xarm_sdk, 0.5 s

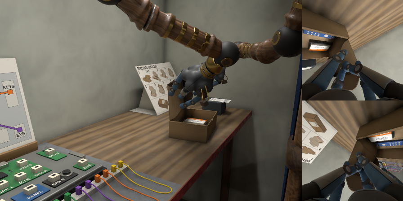R 685 -248 181, 33 68 -66, -74 62 26, 0, tips 0 26 161, 24 5 188, -1 34 189, -32 4 190. L 527 -23 181, 76 7 -65, -31 92 -26, 0, tips 0 -27 160, 32 -5 190, 0 -35 190, -32 -4 190. Base. Camera -272 620 401, 82 -53 -22, -54 -84 1
right.set_servo_cartesian([685.1, -248.4, 180.6, 158.3, 44.8, -145.5])
right.set_gripper_position(0)
right.move_thumb(0.0, 26.4, 160.9)
right.move_index(24.5, 5.2, 188.3)
right.move_middle(-0.5, 33.6, 189.1)
right.move_ring(-32.3, 3.6, 189.6)
left.set_servo_cartesian([527.1, -23.0, 181.1, -158.2, 45.5, -145.6])
left.set_gripper_position(0)
left.move_thumb(0.0, -26.9, 159.8)
left.move_index(32.3, -5.2, 189.8)
left.move_middle(-0.2, -35.3, 189.9)
left.move_ring(-31.8, -3.7, 189.6)
base.move(0.0, 0.0, 0.0)

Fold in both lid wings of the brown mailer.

right.set_servo_cartesian([684.4, -246.9, 180.9, 158.1, 44.9, -145.6])
right.move_thumb(0.0, 26.6, 159.8)
right.move_index(32.3, 5.2, 189.2)
right.move_middle(-0.7, 35.1, 190.4)
right.move_ring(-32.1, 3.6, 189.5)
left.set_servo_cartesian([528.5, -23.8, 181.2, -158.0, 45.3, -145.6])
left.move_thumb(0.0, -27.0, 159.7)
left.move_index(32.0, -5.8, 189.4)
left.move_middle(-1.1, -29.5, 188.9)
left.move_ring(-31.8, -3.0, 189.7)
base.move(-0.2, -0.1, 0.0)
